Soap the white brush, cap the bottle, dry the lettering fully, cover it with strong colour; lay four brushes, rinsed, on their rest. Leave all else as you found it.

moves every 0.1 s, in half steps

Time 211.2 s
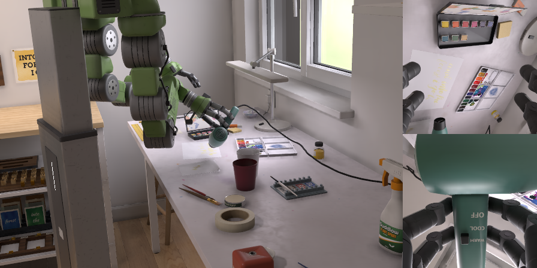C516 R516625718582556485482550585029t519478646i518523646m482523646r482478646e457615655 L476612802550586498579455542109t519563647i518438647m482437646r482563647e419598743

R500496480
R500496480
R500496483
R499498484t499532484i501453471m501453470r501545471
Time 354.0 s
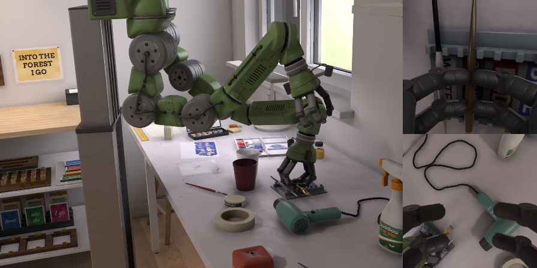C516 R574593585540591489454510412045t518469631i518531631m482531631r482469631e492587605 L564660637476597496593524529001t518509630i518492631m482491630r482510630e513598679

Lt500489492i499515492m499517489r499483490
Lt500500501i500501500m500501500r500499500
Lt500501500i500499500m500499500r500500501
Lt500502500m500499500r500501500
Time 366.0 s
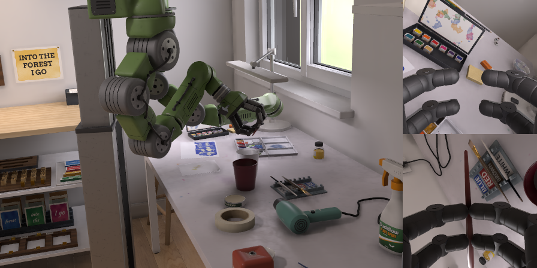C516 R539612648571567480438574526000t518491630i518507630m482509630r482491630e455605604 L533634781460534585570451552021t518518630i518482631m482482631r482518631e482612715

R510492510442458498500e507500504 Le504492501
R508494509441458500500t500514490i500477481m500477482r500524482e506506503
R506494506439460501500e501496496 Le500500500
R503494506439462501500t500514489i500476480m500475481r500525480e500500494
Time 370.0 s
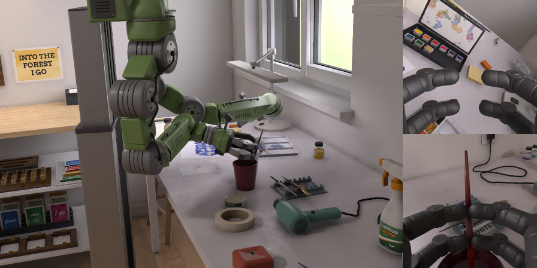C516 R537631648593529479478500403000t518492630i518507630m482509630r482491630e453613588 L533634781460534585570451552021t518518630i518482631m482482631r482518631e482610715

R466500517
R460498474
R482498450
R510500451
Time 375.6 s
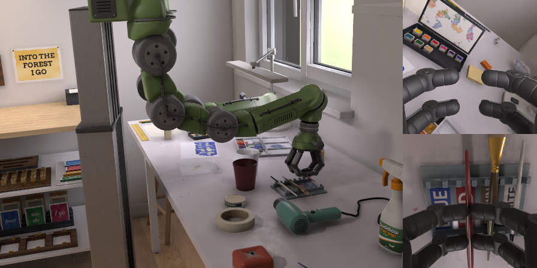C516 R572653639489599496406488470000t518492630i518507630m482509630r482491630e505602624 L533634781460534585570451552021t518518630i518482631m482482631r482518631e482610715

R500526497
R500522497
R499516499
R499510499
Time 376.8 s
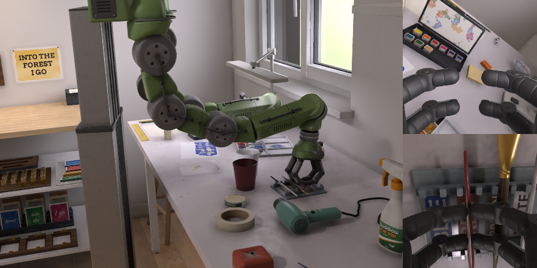C516 R573659639489599496405488470001t517491631i518508631m482509631r482490631e505605623 L533634781460534585570451552021t518518630i518482631m482482631r482518631e482610715

Rt500497499i500502499m500502499r500498499
Rt500497500i500503500m500503500r500497500
Rt501493500i500509500m500508500r500492500
hold
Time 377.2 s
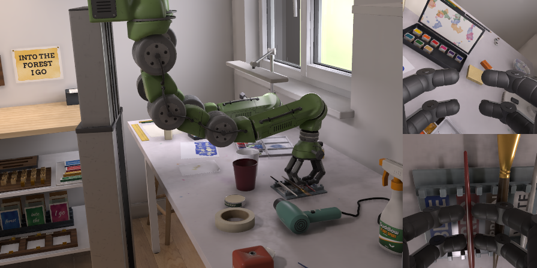C516 R573659639489599496405488470008t517487630i518511630m482512630r482487630e505605623 L533634781460534585570451552021t518518630i518482631m482482631r482518631e482610715

Rt501495500
hold
Ri500502500
hold
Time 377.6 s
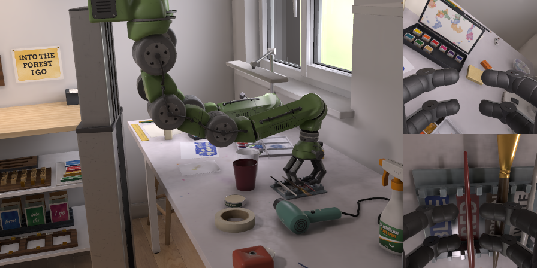C516 R573659639489599496405488470019t518482630i518517630m482517630r482482630e505605623 L533634781460534585570451552021t518518630i518482631m482482631r482518631e482610715

hold
hold
R499490499t500498500i500502500m500503500r500498500
R497478497
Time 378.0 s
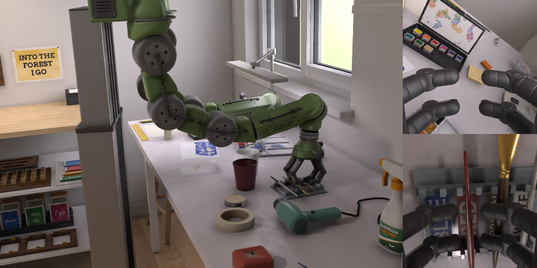C516 R573658639489599496405488470020t518482630i518518630m482518630r482482630e505604623 L533634781460534585570451552021t518518630i518482631m482482631r482518631e482610715

R499460496
R499448493500504500500
R499444482500510500500
R499450470501518499500
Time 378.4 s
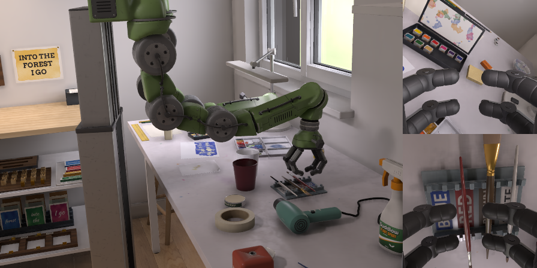C516 R573648637489599496404489473024t518480630i518520630m482520630r482480630e505600623 L533634781460534585570451552021t518518630i518482631m482482631r482518631e482610715

R500462449501532499500e497474477 Le503502500
R500476429501546499500
R502490411501558499500
R502500397501566499500
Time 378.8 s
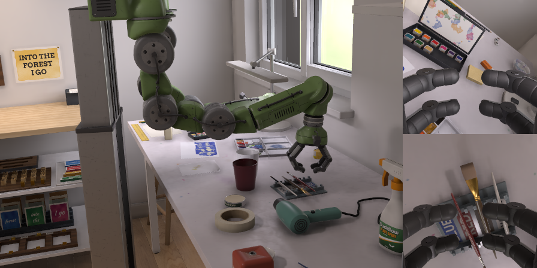C516 R573643623490600501401490505024t518480630i518520630m482520630r482480630e504597616 L533634781460534585570451552021t518518630i518482631m482482631r482518631e482610715

R500504387501570499500
R499506385500572500500
R497506384497572500500
R496504383494572500500
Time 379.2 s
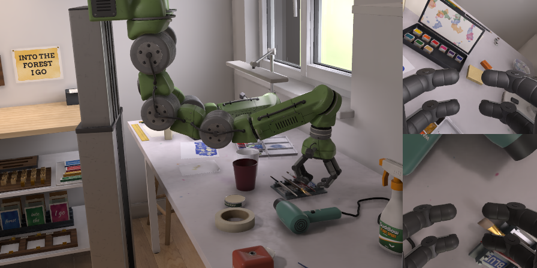C516 R573644598493600506418491556024t518480630i518520630m482520630r482480630e504601606 L533634781460534585570451552021t518518630i518482631m482482631r482518631e482610715

R495502381493572499500
R492498381490572499500
R489498381490572499500
R486500381490572499500
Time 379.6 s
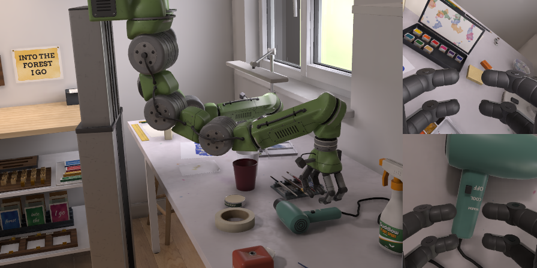C516 R572645572497600504460495592024t518480630i518520630m482520630r482480630e505603596 L533634781460534585570451552021t518518630i518482631m482482631r482518631e482610715

R482502383489572497500
R478504387490572499500
R475506390494572497500
R472508392494572497500
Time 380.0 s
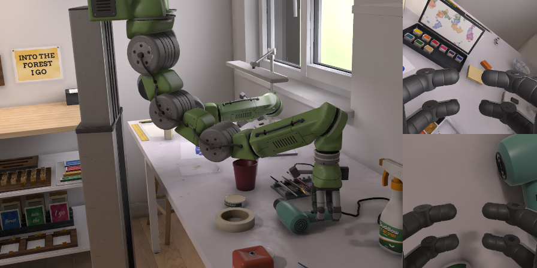C516 R568646546499600500514500599024t518480630i518520630m482520630r482480630e505603585 L533634781460534585570451552021t518518630i518482631m482482631r482518631e482610715

R470510400497570497500
R470510405497566497500
R472510409499562499500
R472510418499558499500
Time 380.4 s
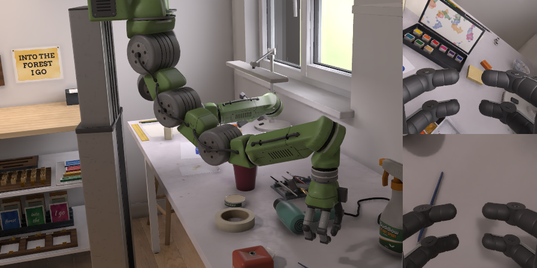C516 R562649524500600500560501580024t518480630i518520630m482520630r482480630e505602574 L533634781460534585570451552021t518518630i518482631m482482631r482518631e482610715

R473510428500554497500
R477510438500546497500
R483506455500532500500
R489502475500520500500
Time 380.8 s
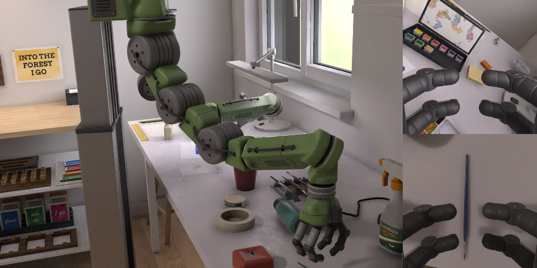C516 R557651510500600501584500555024t518480630i518520630m482520630r482480630e505598566 L533634781460533585570451552021t518518630i518482631m482482631r482518631e482610715

R493500490499510499500
hold
hold
hold
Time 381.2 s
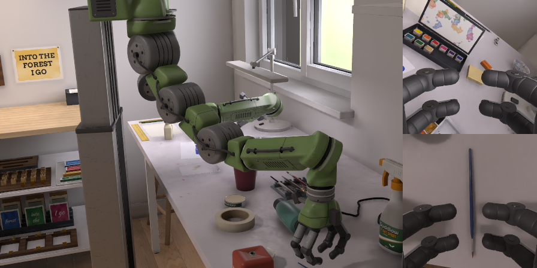C516 R556652509501600500586499551024t518480630i518520630m482520630r482480630e504598565 L533634781460534585570451552021t518518630i518482631m482482631r482518631e482610715

hold
hold
R499496504
Re504486501
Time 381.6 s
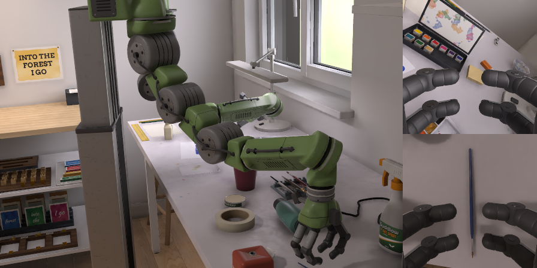C516 R556652509501600500586499551024t518480630i518520630m482520630r482480630e504598565 L533634781460533585570451552021t518518630i518482631m482482631r482518631e482610715

hold
hold
R499504501
R500514500
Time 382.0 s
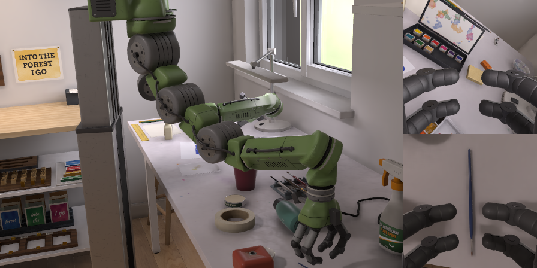C516 R557652509501600500586499551024t518480630i518520630m482520630r482480630e504597566 L533634781460534585570451552021t518518630i518482631m482482631r482518631e482610715

R503524497
R503532497
R503536497499500501500
R501532499
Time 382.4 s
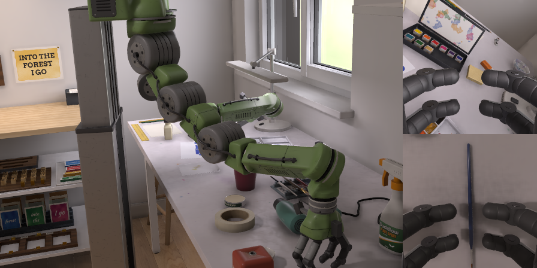C516 R557659508500600500586500551024t518480630i518520630m482520630r482480630e505597565 L533634781460534585570451552021t518518630i518482631m482482631r482518631e482610715

R500524500500500500500
R499518501
R497512503
R497506503
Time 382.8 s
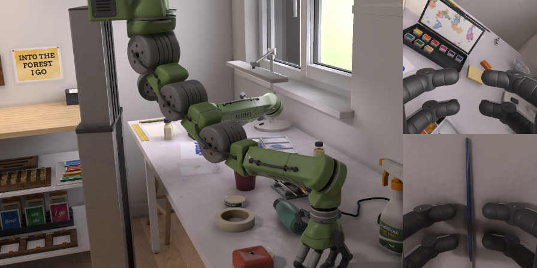C516 R558664508500600500586500551024t518480630i518520630m482520630r482480630e506597564 L533634781460534585570451552021t518518630i518482631m482482631r482518631e482610715

hold
hold
R499498501t500504500i500497500m500498500r500502500
R499500501t500506500i500495500m500496500r500505500
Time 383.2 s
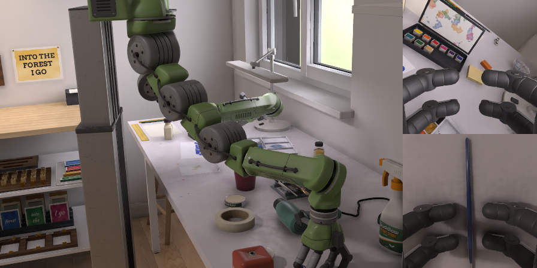C516 R558664508500600500586500551023t518481630i518520630m482520630r482480630e506597564 L533634781460534585570451552021t518518630i518482631m482482631r482518631e482610715

hold
R497502503i500495500m500496500r500504500
Rt500502500i500495500m500496500r500504500
Rm500496501r500504501
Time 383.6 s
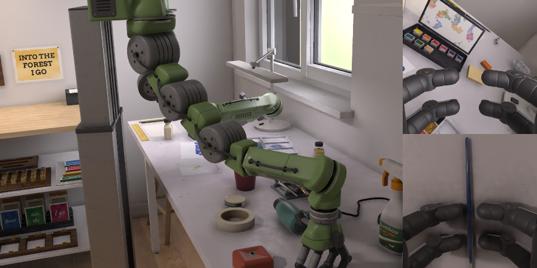C516 R558664508500600500586500551011t518486630i518514630m482516630r482485630e506597564 L533634781460534585570451552021t518518630i518482631m482482631r482518631e482610715

Rt500502501i500496501m500496501r500504501
Rt500503501i500496501m500496501r500504501
Rt500504500i500495500m500495500r500505500
Rt500504500i500495500m500495500r500505500
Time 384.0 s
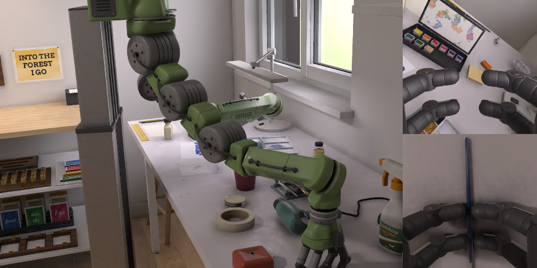C516 R558664508500600500586500551003t518489631i518509631m482511631r482490631e506597564 L533634781460534585570451552021t518518630i518482631m482482631r482518631e482610715

R499500501t500504500i500495500m500495500r500505500
Rt500504500i500499500m500500501r500500501
Rt500502498i500495497m500495497r500505497
Ri500495496
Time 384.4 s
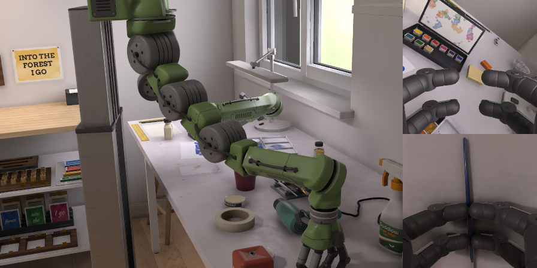C516 R558664508500600500586500551000t518492631i518507631m482509631r482492631e506597564 L533634781460534585570451552021t518518630i518482631m482482631r482518631e482610715

hold
hold
R496500501
hold
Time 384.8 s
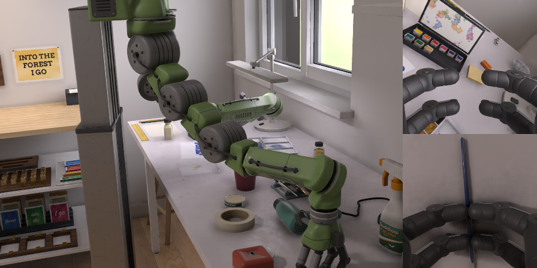C516 R558664508500600500586500551000t518491630i518507630m482508630r482492630e506597564 L533634781460534585570451552021t518518630i518482631m482482631r482518631e482610715

hold
R499494501
R499490501
R499478501i500495497m500495497r500506497
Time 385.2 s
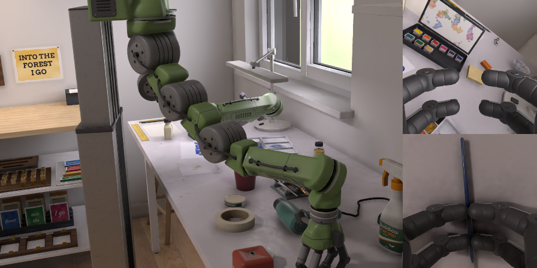C516 R558664508500600500586500551000t518491630i518507630m482508630r482492630e506597564 L533634781460533585570451552021t518518630i518482631m482482631r482518631e482610715

R497468503t500503498i500494496m500494496r500506496
R497464503i500493496m500493496r500507496
R499464504497498500500t500504497i500492495m500492495r500508495
R499470507497496500500i500491495m500491495r500509495
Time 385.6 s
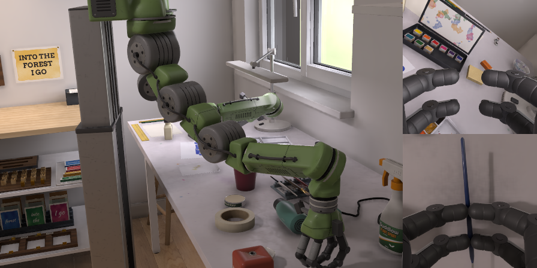C516 R558657508500600499586500551000t518491630i518507630m482508630r482492630e505597565 L533634781460534585570451552021t518518630i518482631m482482631r482518631e482610715

R499476510499494501500t500505497i500491494r500510494
R499480510497492500500i500490494m500490494
R500482511497492500500t500506496i500489493m500489493r500511493
R500484514496490501500i500488493m500488493r500512493
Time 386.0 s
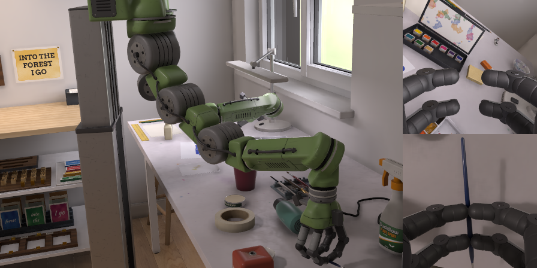C516 R558653510500600497583502556000t518491630i518507630m482508630r482492630e505598567 L533634781460533585570451552021t518518630i518482631m482482631r482518631e482610715

R499484516493488501500
R499486518493486501500t500507495i500487491m500487491r500514491
R499484521493484501500
R499484524490480501500t500508495i500485490m500486490r500515490
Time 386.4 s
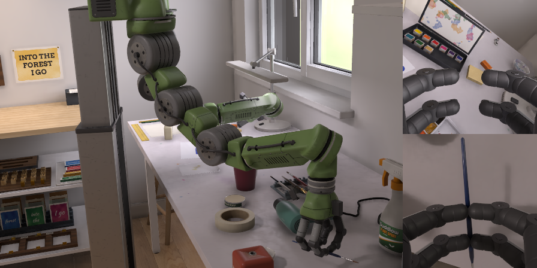C516 R558650513499600492576506564000t518491630i518506630m482508630r482492630e504601571 L533634781460533585570451552021t518518630i518482631m482482631r482518631e482610715

R499486527490478501500
R500486531489476503500t500509494i500484488m500484489r500517489
R500486534487474504500
R500486540484470507500t500510493i500482487m500483488r500518488
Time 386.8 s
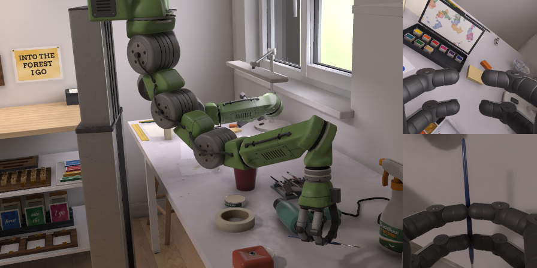C516 R558647519500599483563513576000t518491630i518506630m482508630r482492630e501605578 L533634781460533585570451552021t518518630i518482631m482482631r482518631e482610715

R501484544483466508500
R501484549483462511500t501511493i500481486m500482487r500519487
R500484557480458514500t501512492i500480485m500481486r500520486
R500484562476452516500
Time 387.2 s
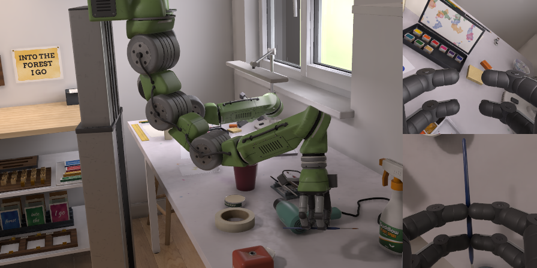C516 R559644530499595469537529588000t519492630i518507630m482508630r482492630e498610589 L533634781460533585570451552021t518518630i518482631m482482631r482518631e482610715

R498484566475448520500i500479483m500480485r500521484
R497484571475448523500
R496482572473446524500t500513491i500478482m500479484r500523483
R491478574473446524500t500514490i500477481m500478483
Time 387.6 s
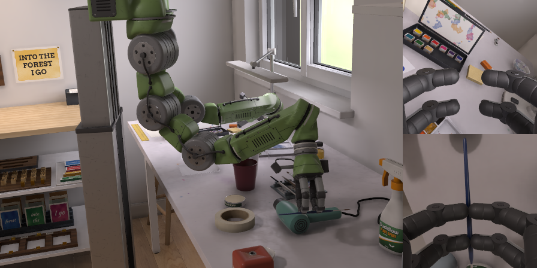C516 R559640544501587450495550587000t519492630i518507630m482508630r482492630e491614601 L533634781460534585570451552021t518518630i518482631m482482631r482518631e482610715

R489478574475448523500r500524482
R487482561480458520500i500476480m500477482r500524481
R489486542486470514500t499515489i500475479m500476481r500525480
R494492520493484507500
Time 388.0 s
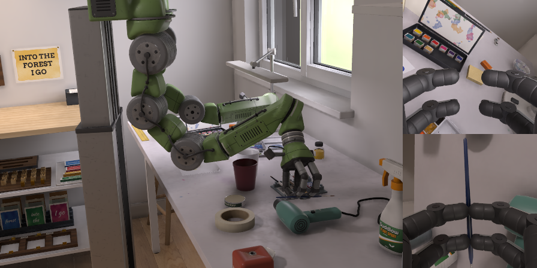C516 R556635557507578438461559570000t519492630i518507630m482508630r482492630e482617609 L533634781460534585570451552021t518518630i518482631m482482631r482518631e482610715

Ri500474477m500475480r500526479
R500500500t500516488m500475479r500527478
Ri500473476m500474479
Rt501517487i500472475m500473478r500528477
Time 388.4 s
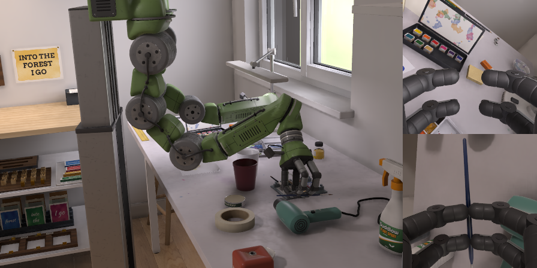C516 R557635558508578438459559569000t518492630i518507630m482508630r482492630e482617609 L533634781460534585570451552021t518518630i518482631m482482631r482518631e482610715

hold
hold
R497500497
hold
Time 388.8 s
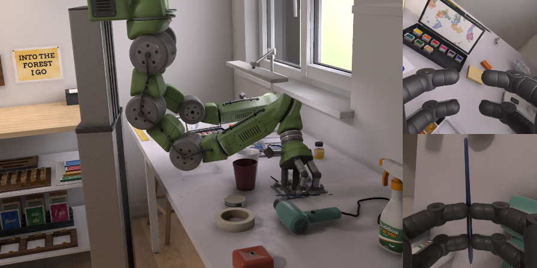C516 R556635558508578438459559569000t519492630i518507630m482507630r482492630e482617609 L533634781460534585570451552021t518518630i518482631m482482631r482518631e482610715

hold
hold
R494492517494488506500
R489484537489476511500
